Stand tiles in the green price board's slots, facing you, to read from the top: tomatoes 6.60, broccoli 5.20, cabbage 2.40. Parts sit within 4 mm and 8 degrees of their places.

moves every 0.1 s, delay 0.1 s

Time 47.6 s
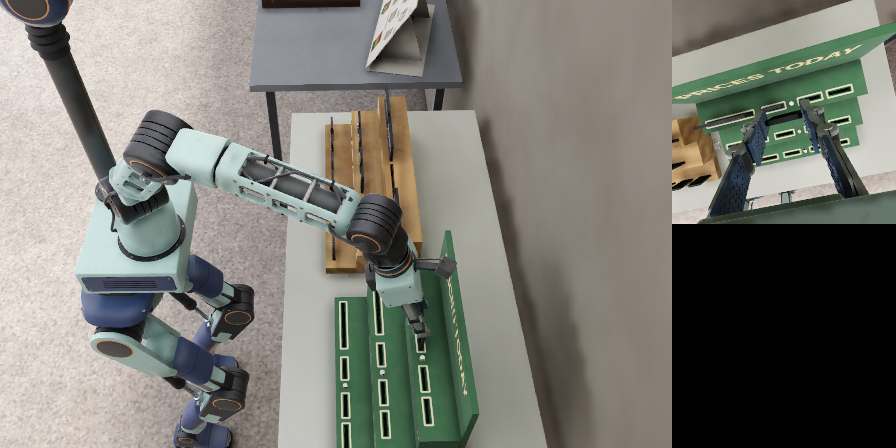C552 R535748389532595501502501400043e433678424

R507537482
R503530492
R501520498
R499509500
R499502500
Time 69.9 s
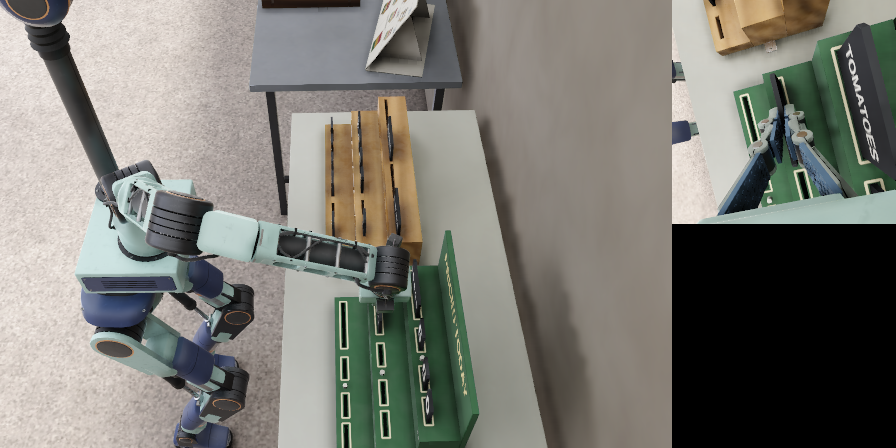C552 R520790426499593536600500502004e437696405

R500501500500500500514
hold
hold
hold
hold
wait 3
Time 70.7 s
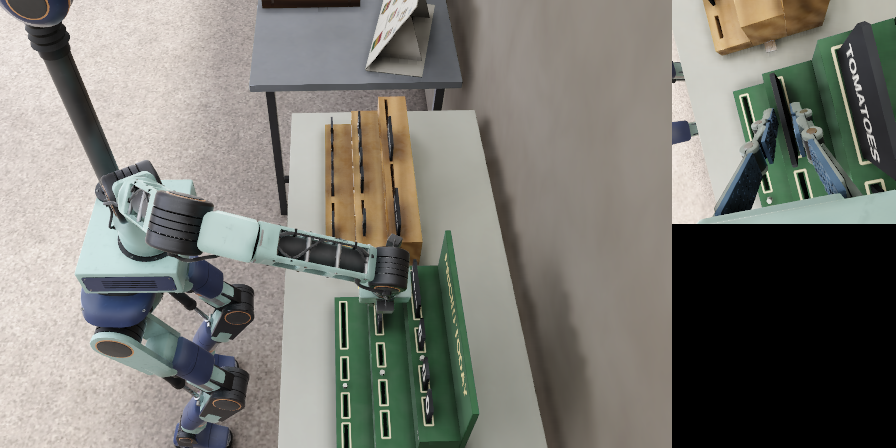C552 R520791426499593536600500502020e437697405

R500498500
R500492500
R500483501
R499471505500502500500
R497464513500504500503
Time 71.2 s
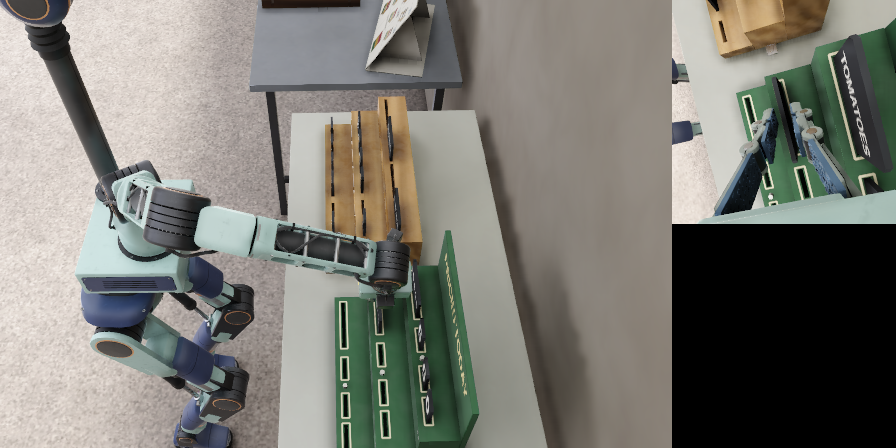C552 R520785426500593536600500501020e437695405

R494467529500508500500
R492478543500512501504
R490491548500515501500
R490499551500516500503
R490505551500516500500
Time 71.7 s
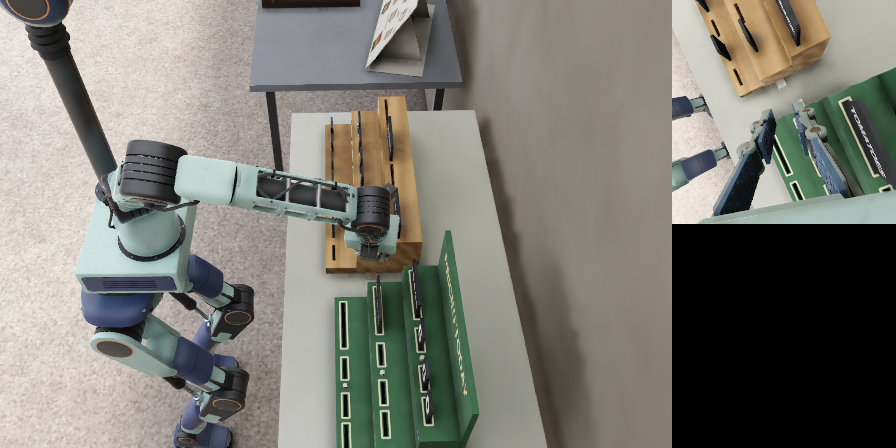C552 R516773446507593535598500480027e429680416

R490508551500517501503e492482527
R490509551500517501500
R490508552500517500500
R490508552500517500503
R490508550500517500505
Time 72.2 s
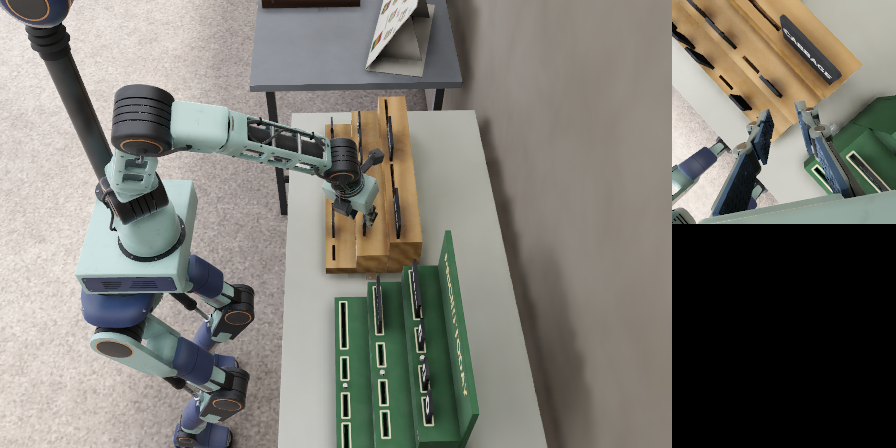C552 R511777474517594530587500450033e424669433

R490509551501518500500
R490509552501518500503
R490508551500518500500
R490508550500517500503
R490508551500517500500
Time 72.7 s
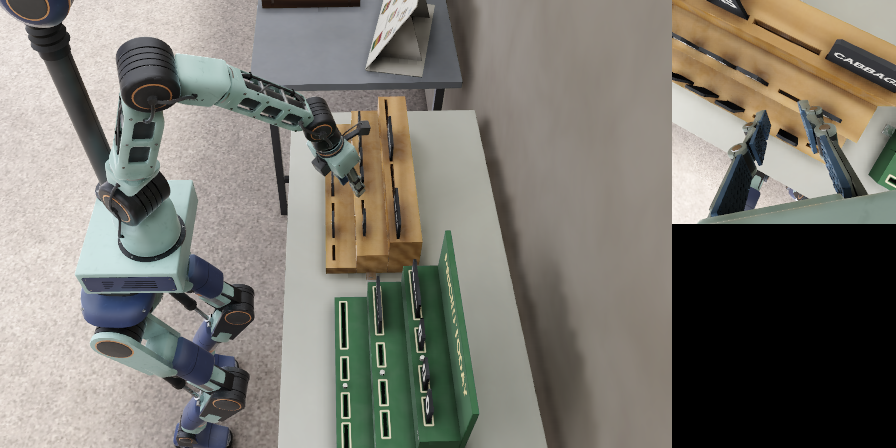C552 R505782502526594522565500424041e424664453

R490508550500517501500
R490508551501517501503
R489508551501517500506
R489508552500517500500
R489509553500517500500
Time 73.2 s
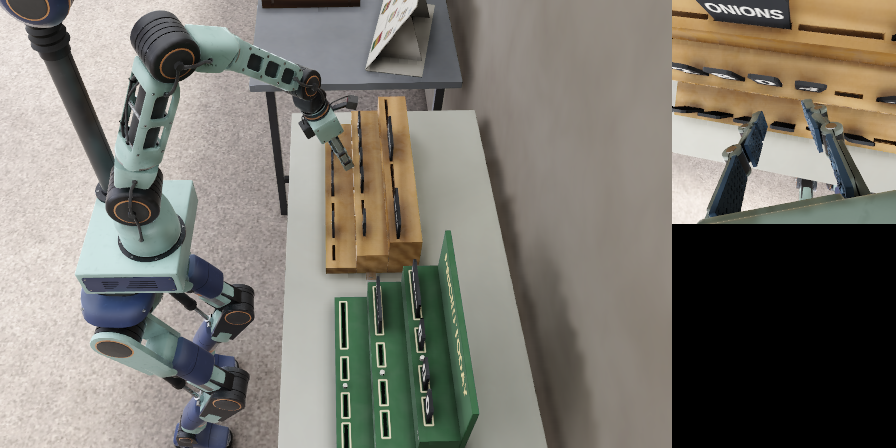C552 R500787529531594513538500407049e427665472

R490510552500517500500
R489511552500517500504
R489512547501515500500
R491514542501513500500e511517533
R494514529501509500500
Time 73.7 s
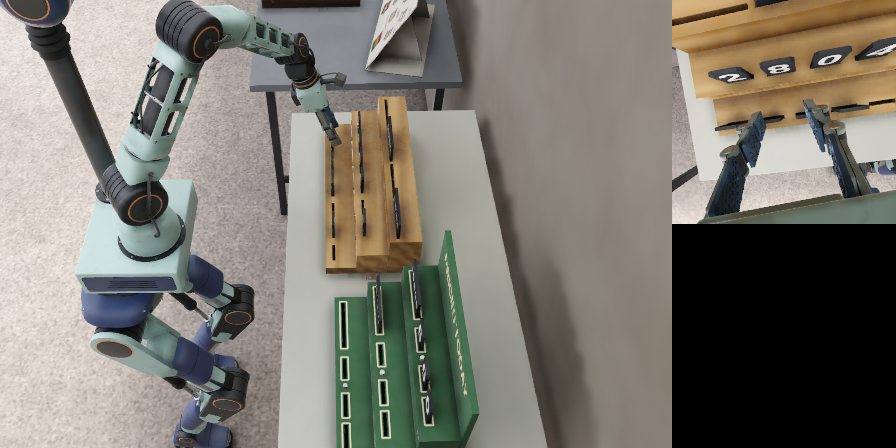C552 R495793556533594503508500400053e433672494

R497513516501504500500
R498507506
hold
R500500499500500500500
hold
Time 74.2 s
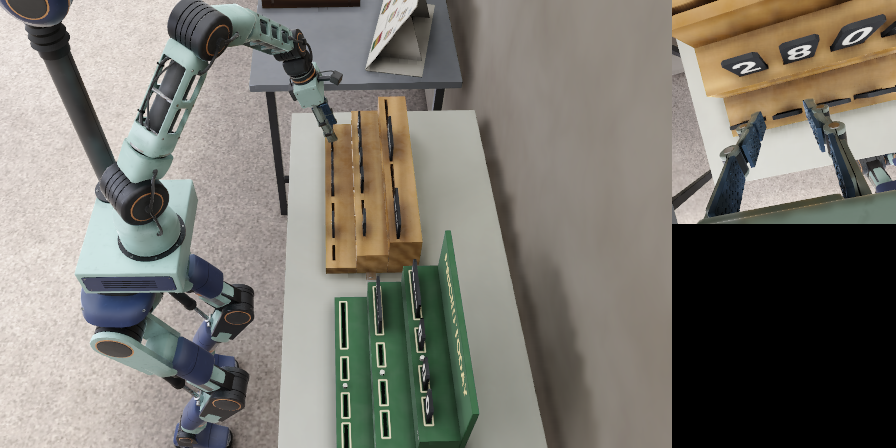C552 R493797563533594501502500400053e436677502

hold
R500507500500501500500
R501514499
R501519499
R500520500
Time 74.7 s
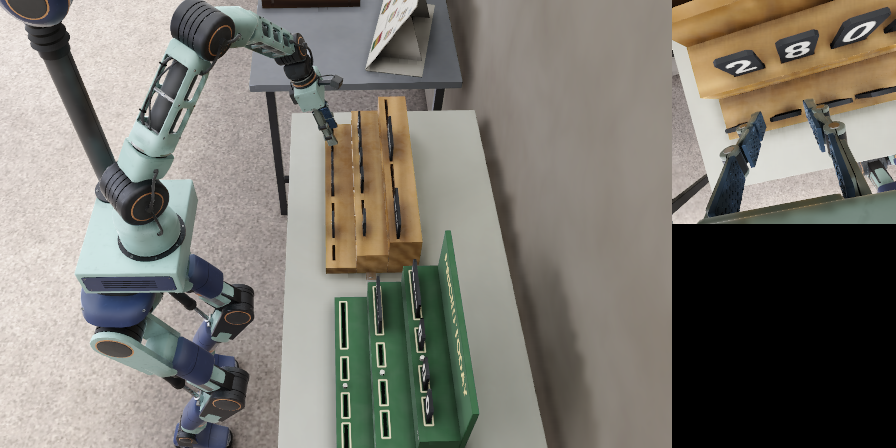C552 R494801562533594500501500400053e437678504

R499518500
R500514500500500500484
R500508500
R500504500
hold
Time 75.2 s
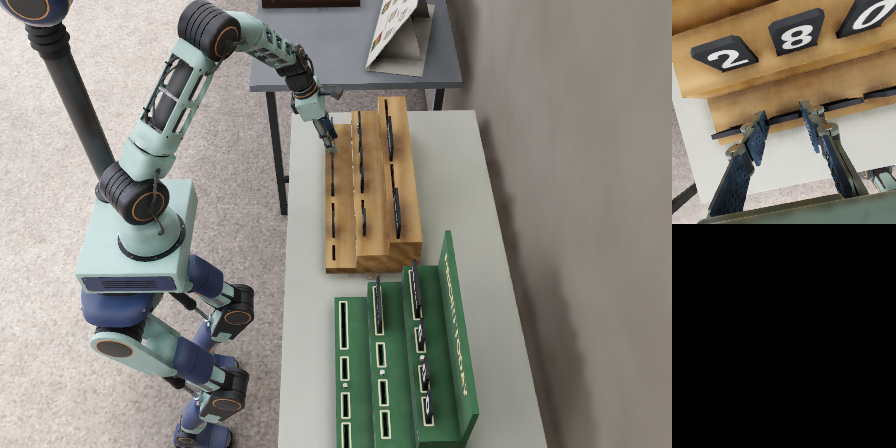C552 R494809562533594500501500400043e438682507

hold
R500494500500500500493
R500483500500500500504
R500468500
R501457498
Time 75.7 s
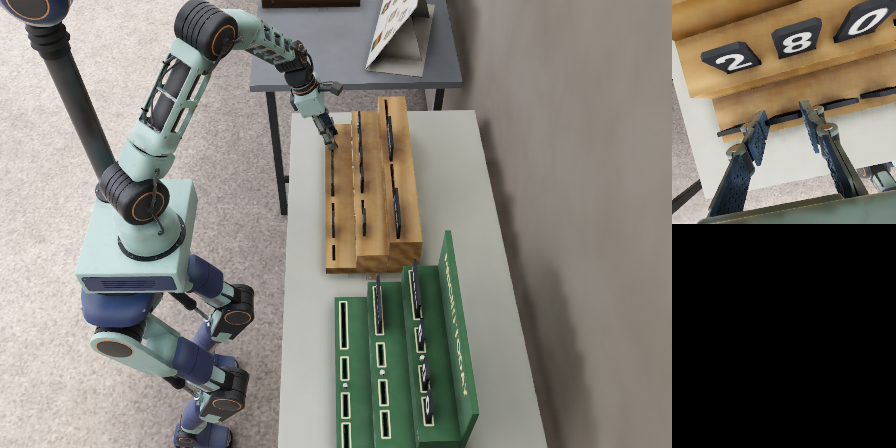C552 R494804562534594500501500400043e437680506

R501451492
R502450486
R504453476
R506461467
R507470459
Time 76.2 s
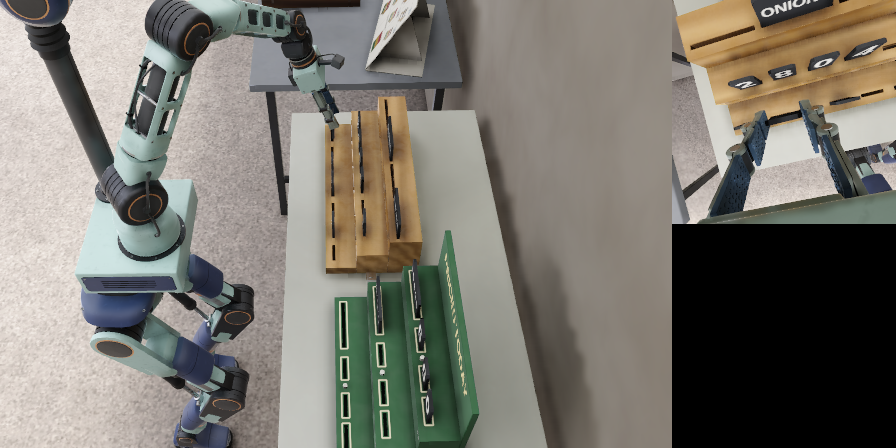C552 R495778554534594501502500400043e429669493

R508479453
R509486449
R509492448
R509495448
R509495448
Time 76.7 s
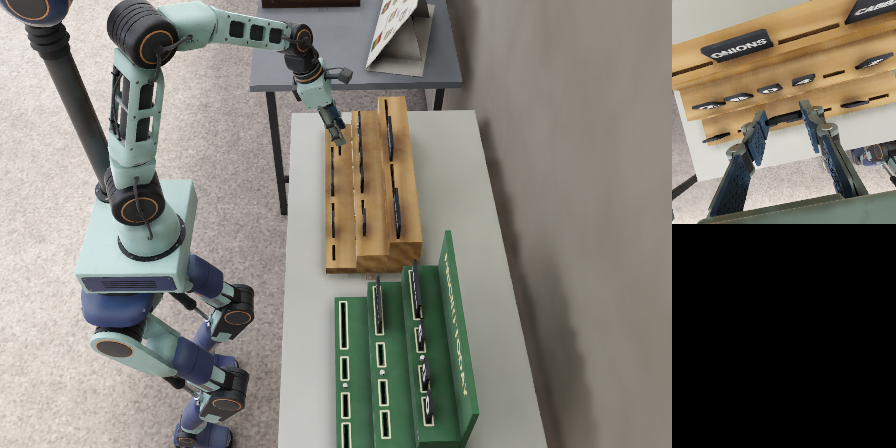C552 R499769528533594501502500400043e418662478

R509494447
R508495447
R508495448
R509495446
R509495447
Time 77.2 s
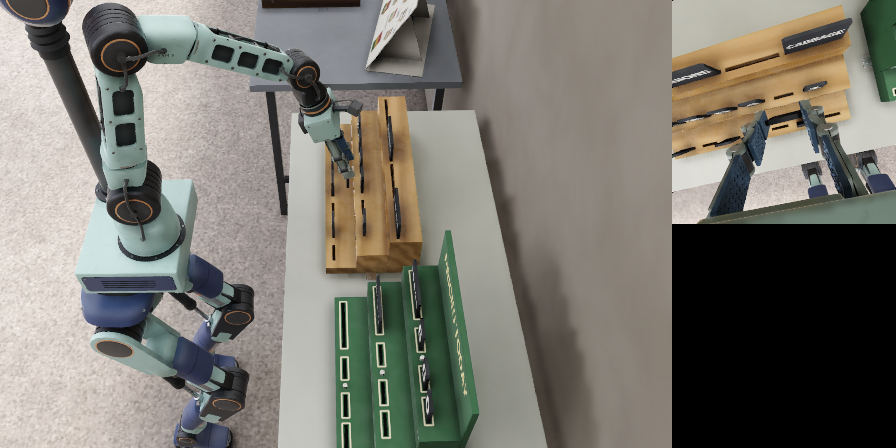C552 R504766499533594501501501400043e409659470

R509495447
R508495448
R509495448
R509494448
R509495448
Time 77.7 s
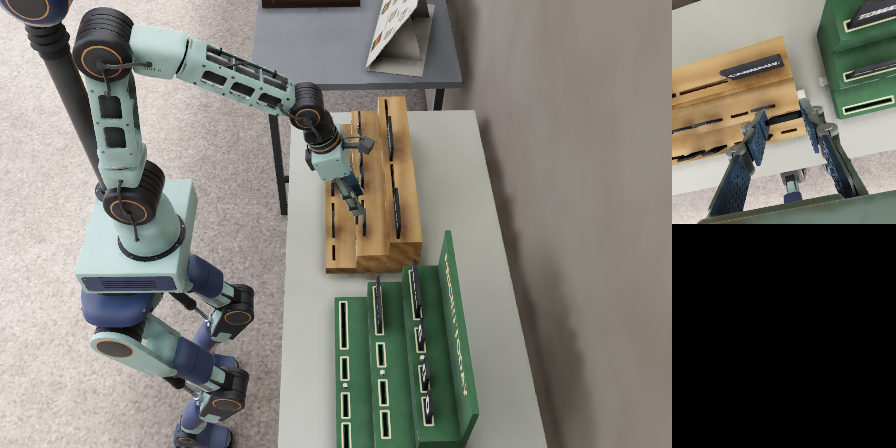C552 R508763469533594501501501400043e406658466

R508495448
R509495447
R508495447
R508495447
R509495447
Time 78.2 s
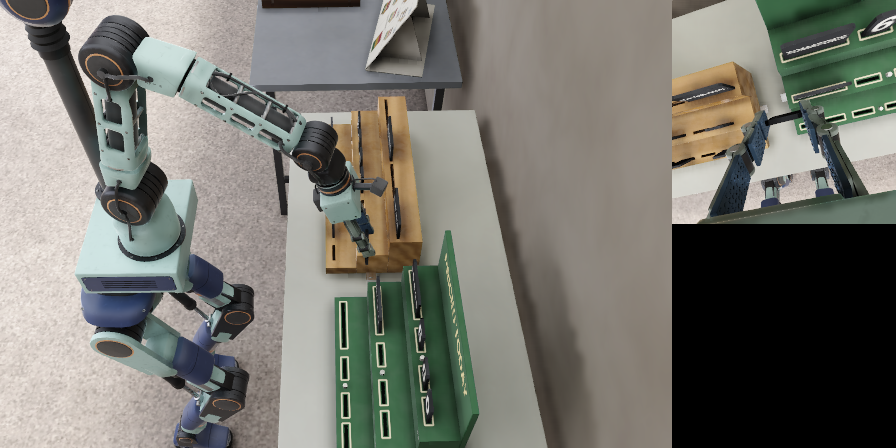C552 R513760440533594501501500400043e411659461

R509496447
R509499447
R509505448
R508517451
R507528458e521513475
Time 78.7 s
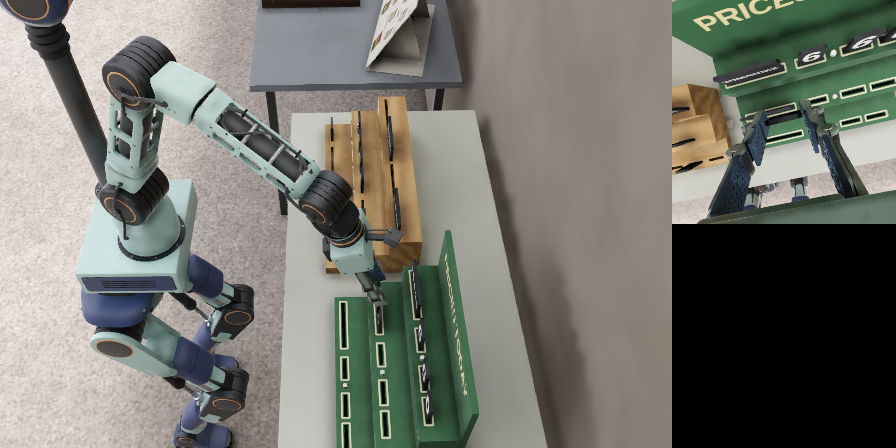C552 R518761412533594501502500400043e422663453

R505536471e518513478
R503538482
R501532492
R500521498
R500509501
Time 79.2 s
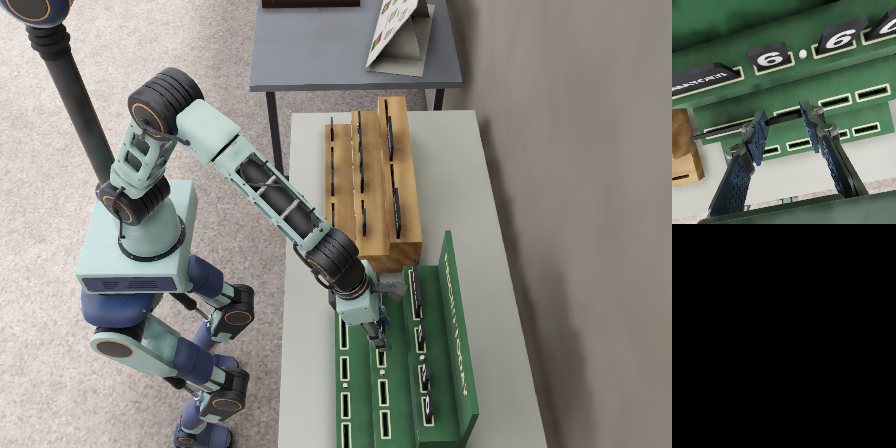C552 R519779400533594501502500400043e432669442

hold
hold
hold
R499505499
R499510498
R499513499500500499500
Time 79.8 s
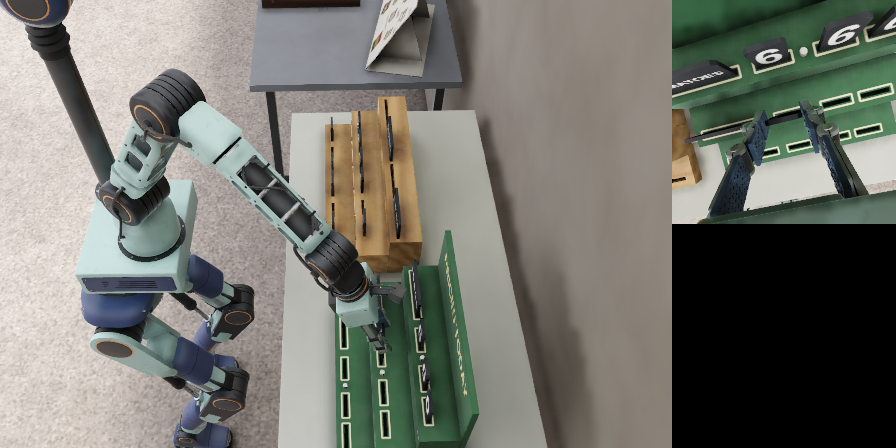C552 R519781400533594500501500400043e433670442

R500512500
R500511500
R500511500
R500511500
R500509500
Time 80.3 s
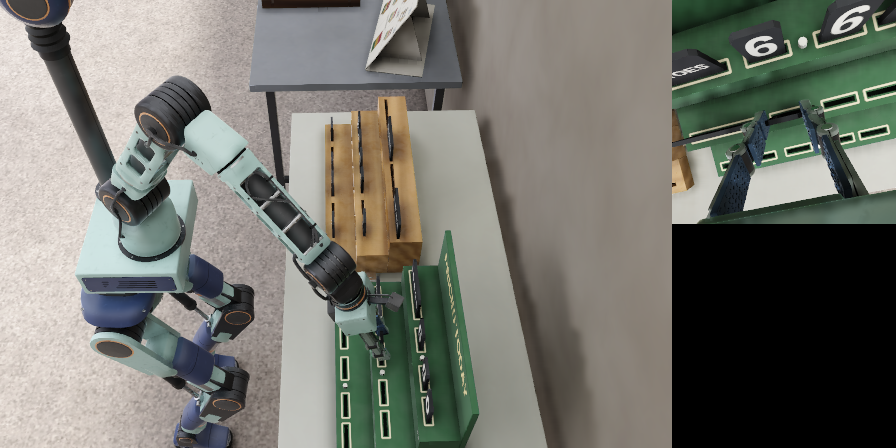C552 R519787399534594500501500400043e435672439

R500505500
R500502500
hold
hold
R500500500500500500510
R500500500500500500507
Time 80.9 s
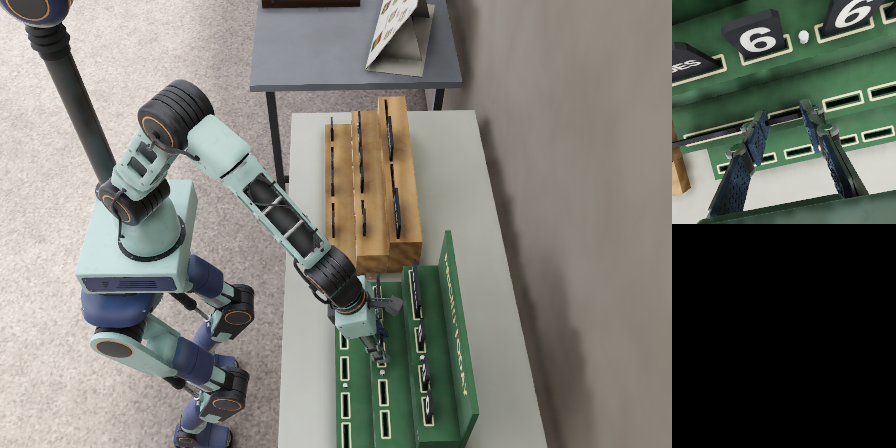C552 R519790399534594500501500400043e436672439

hold
hold
R500499500
R500492500
R500482500
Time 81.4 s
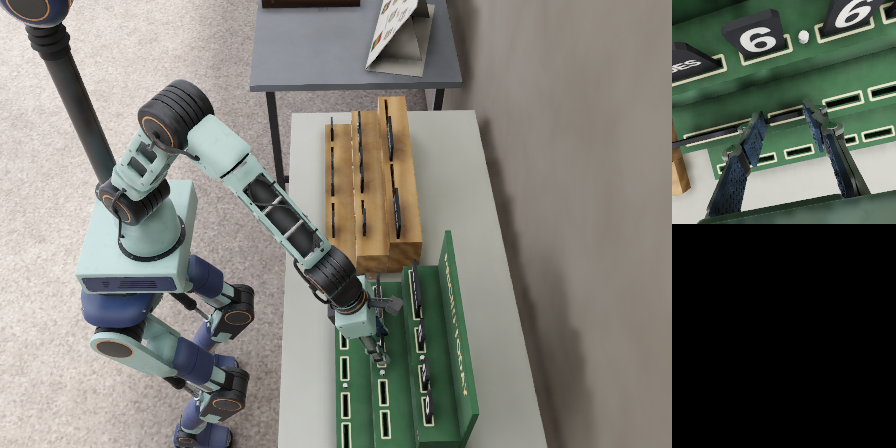C552 R519790400534594500501500400050e436672439

R500469502
R499460506
R497457516
R495459526
R492472537
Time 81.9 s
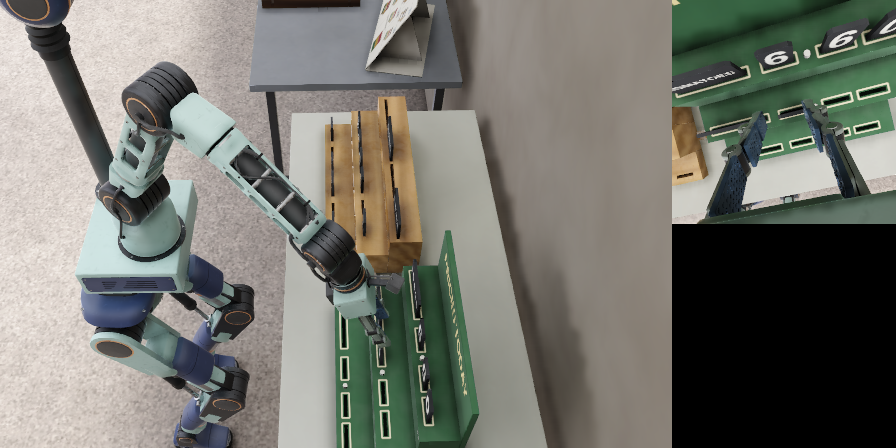C552 R519773403534594500501500400050e428667445

R491485546
R490498550
R490507551
R490511550
R490512551501500501500
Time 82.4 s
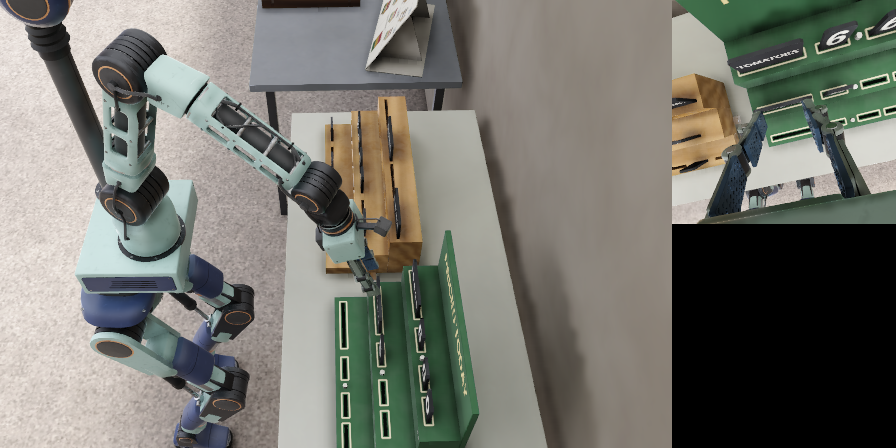C552 R514766427534594500501499400050e416661457

R490513552
R490513551
R490513550
R490513550500499501503
R490513551
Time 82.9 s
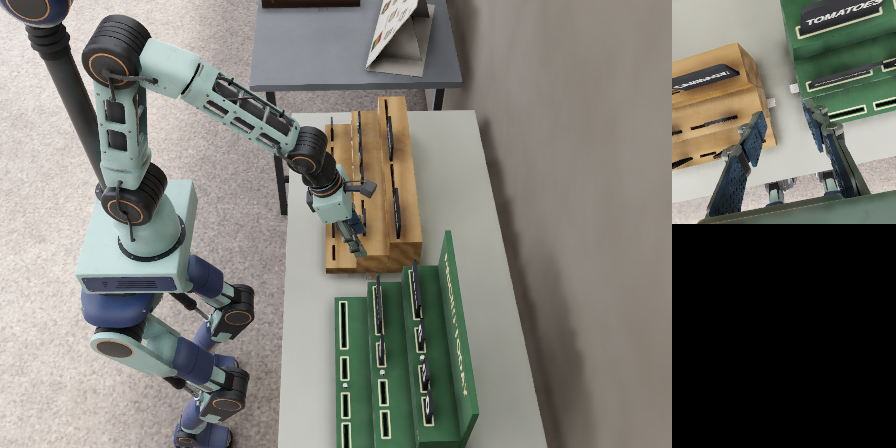C552 R508773455534594500501500400050e411660463

R490512550
R490512549
R490513551
R490513550
R490513551
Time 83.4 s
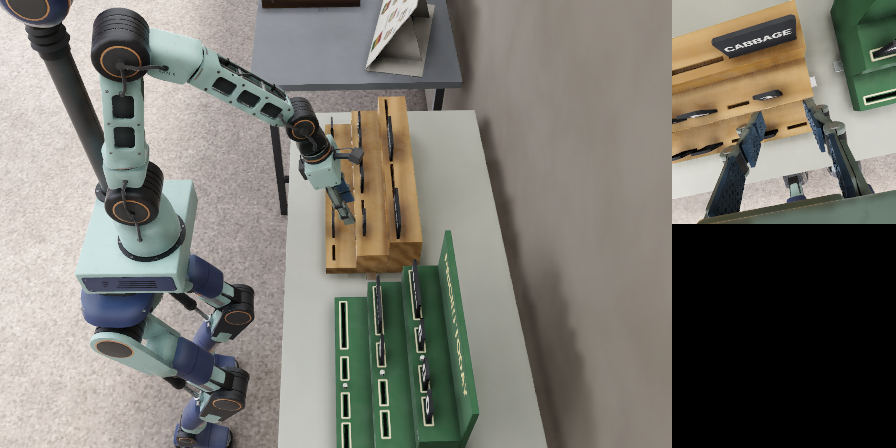C552 R503780483533594500502499400053e412660468

R490513550
R490513551
R490514551
R490516549
R491517545
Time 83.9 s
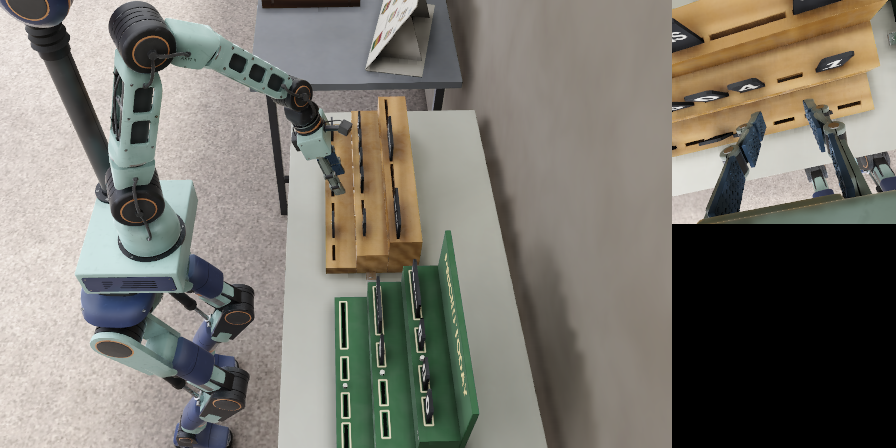C552 R498787511533594500502499400053e419662476

R492517539501500501500
R495516525
R497513513
R499507505
hold
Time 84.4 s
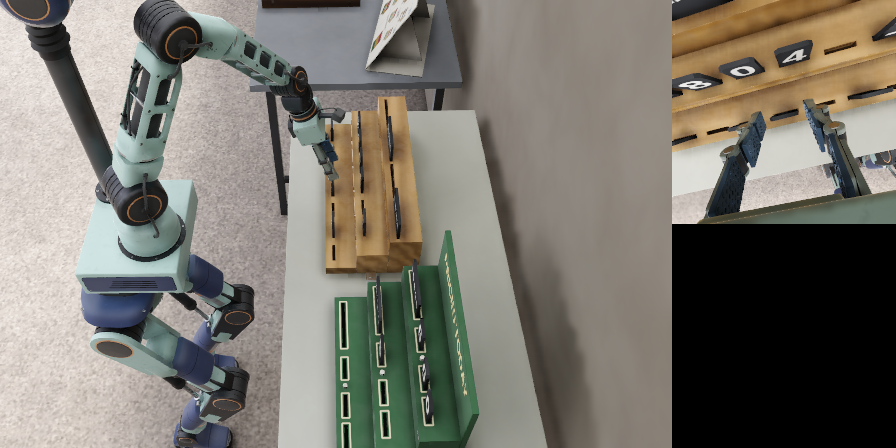C552 R494796528532595500501499400053e426667487

R500500500
hold
R500502500
R500508500
R500514500
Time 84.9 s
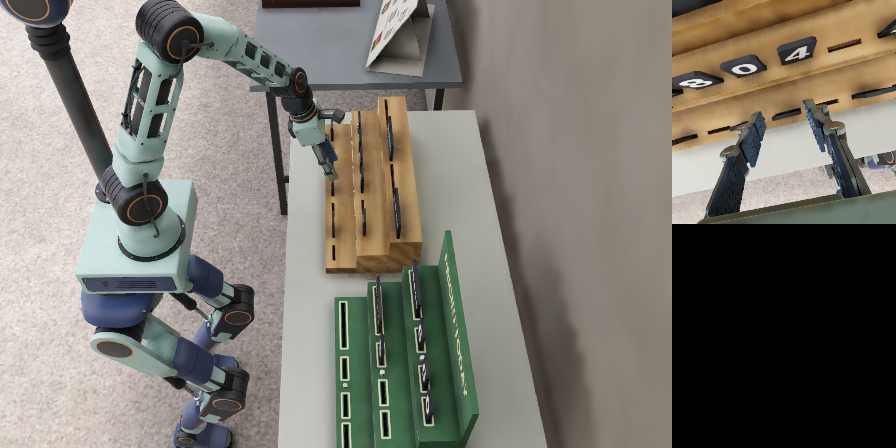C552 R494797528532595500502500400053e426667487

R500519500
R500520500
R499518500
R500515499500500500484
R500510500
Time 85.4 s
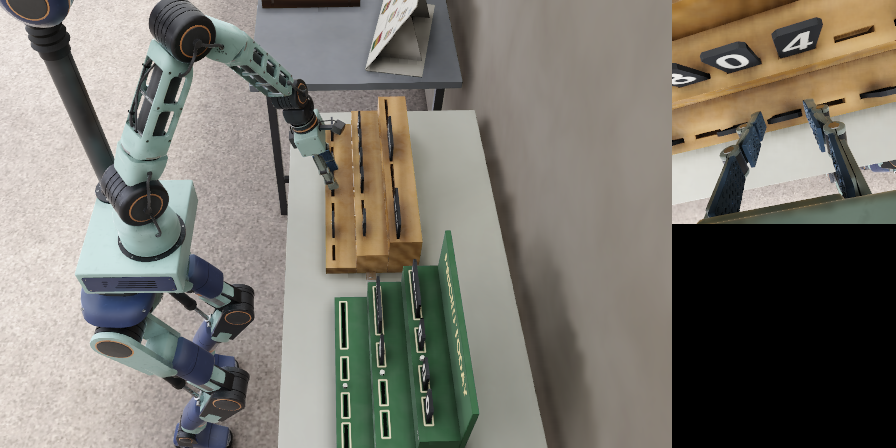C552 R494806528532595500502500400053e431670493

hold
hold
R500493500
R500483499500500500493
R501469495500500500504
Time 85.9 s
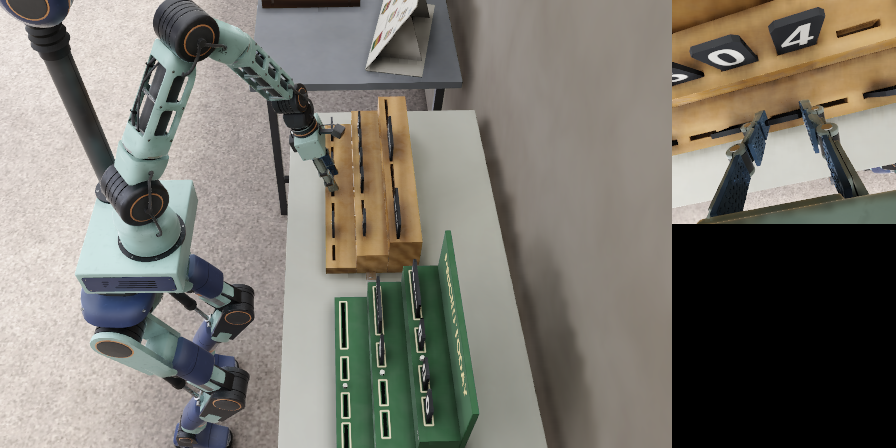C552 R494808528532595500502500400043e431671494

R502460489
R504458477
R506464466
R508473457
R509479452
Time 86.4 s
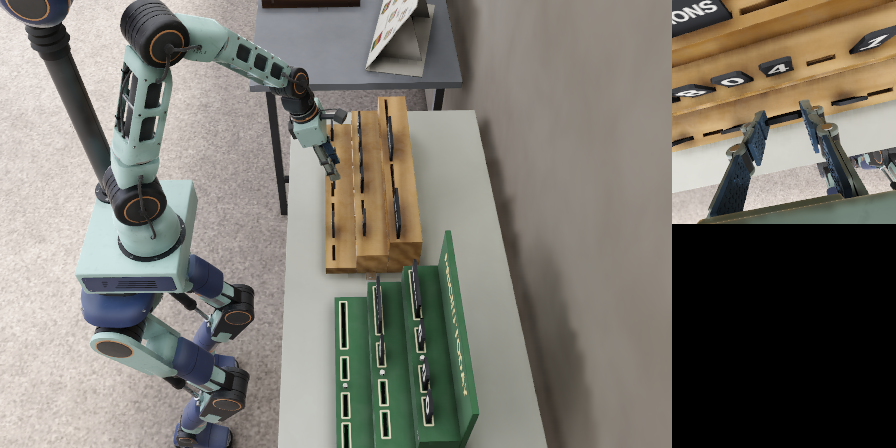C552 R496788519532595501502500400043e421663479

R509484449
R509488450
R509489449
R510489448
R509489448
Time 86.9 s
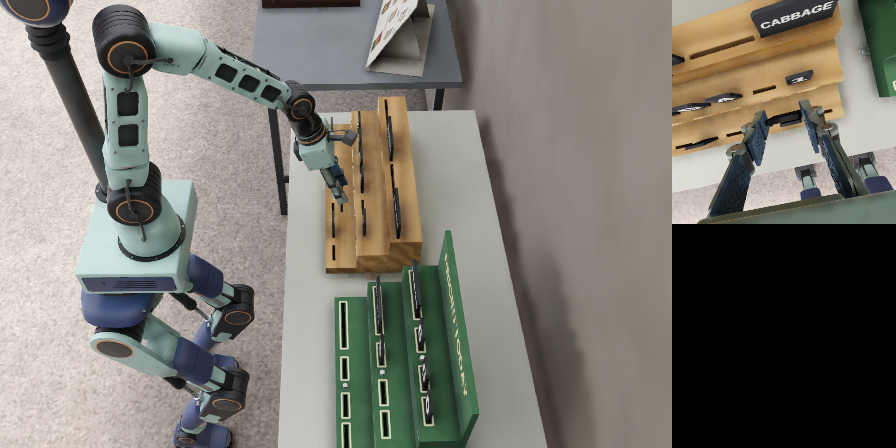C552 R500779491532595501502500400043e411660469

R510489448
R509489447
R509490448
R509489448
R509489448
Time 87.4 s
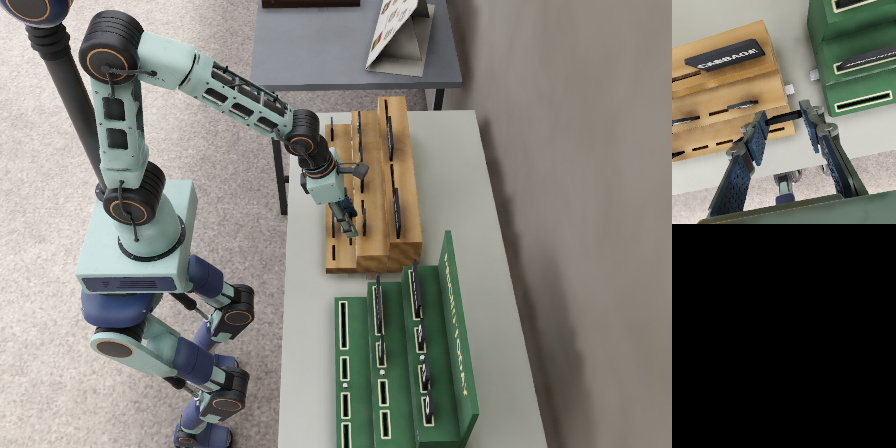C552 R505773463532595501502501400043e409659464

R509489448
R510490448
R510490449
R509489448
R509489448
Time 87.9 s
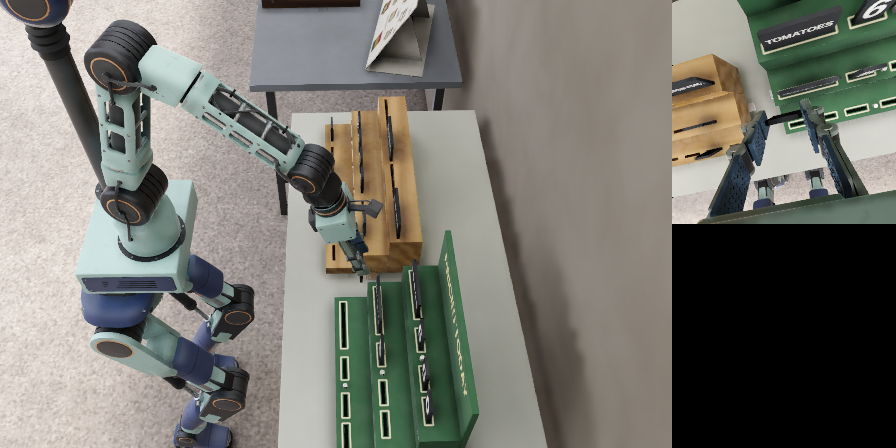C552 R510767434532595501502500400043e414660459

R509489447
R509490449
R509490448
R510493447
R510499448500501499500
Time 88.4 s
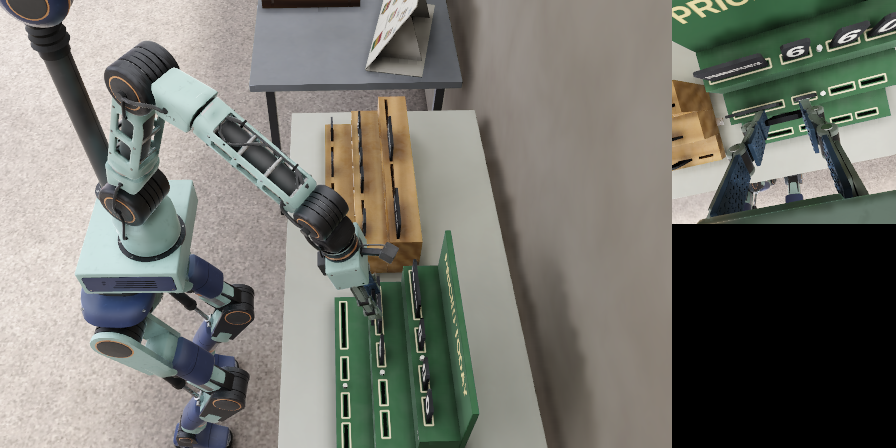C552 R515761405532595501502500400043e424664450

R509511451
R507522457
R505533469
R503538481
R502531492
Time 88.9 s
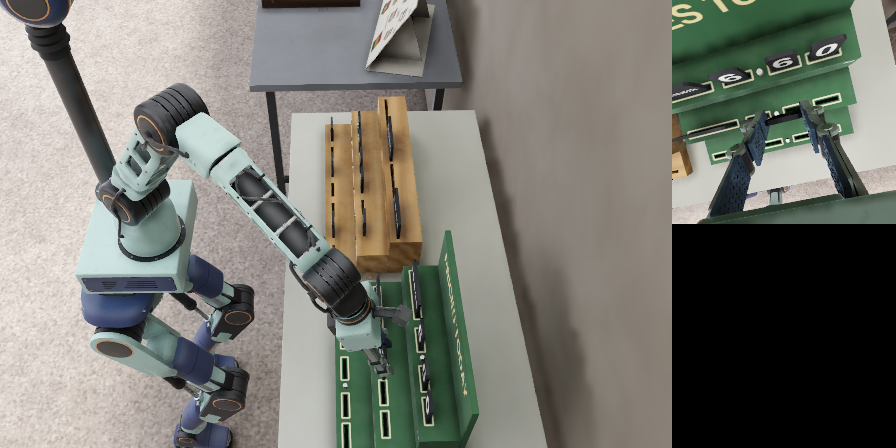C552 R519770381532595501501501400043e435673436

R501521498
R500509500
hold
hold
R500500501
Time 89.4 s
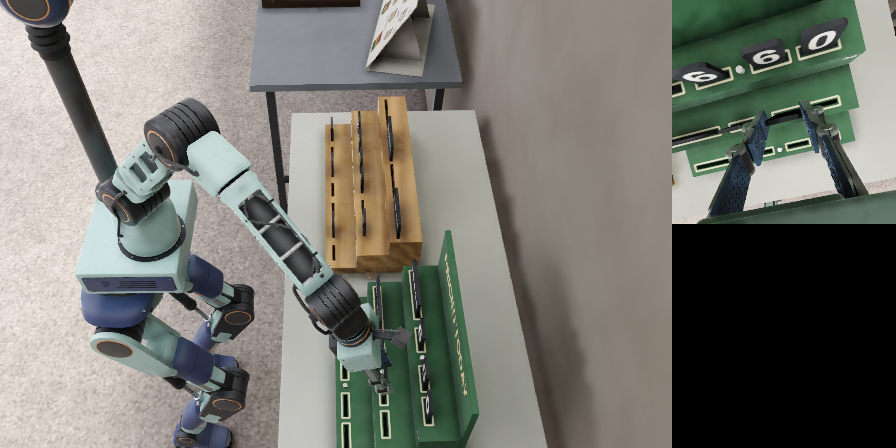C552 R519780379533595501501500400043e438676433

R501501501
R501506501
R501511501499499500500
R500513500
R500512500
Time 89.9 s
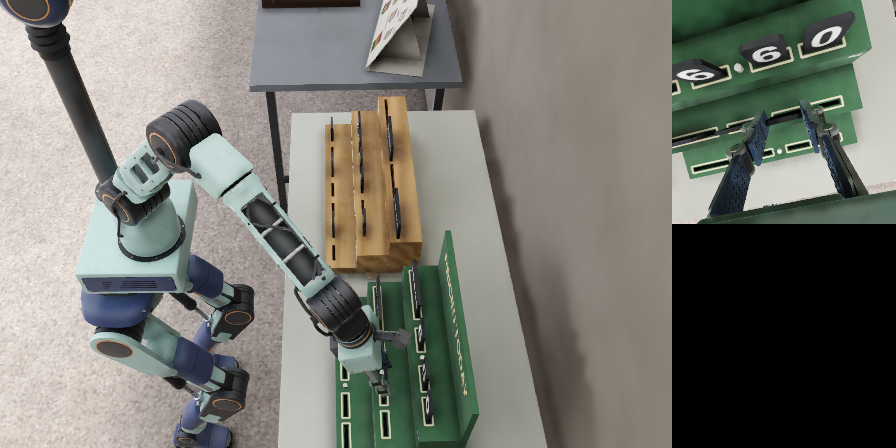C552 R520783379532595500502499400043e439677432

R500513500
R500513500
R500512500
R500510500
R500505500
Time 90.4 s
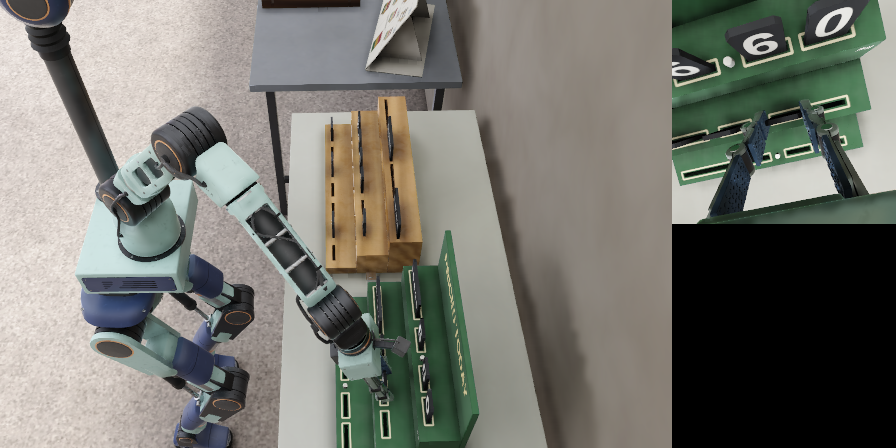C552 R520790379532595500502499400043e441679431

hold
hold
R500501500500500500510
R500501500500500500507
hold
